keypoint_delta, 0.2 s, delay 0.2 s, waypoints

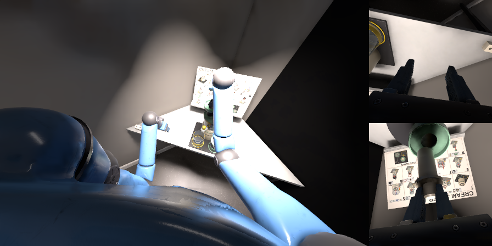R 183 446 505, 21 77 61, -95 0 32, 22. L -139 693 418, 11 94 33, -95 0 32, 60. Base. Camera 1715, 0 83 55, 100 0 0

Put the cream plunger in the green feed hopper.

R490533507479500508521500493 L501500500503499498495499501 B500500500
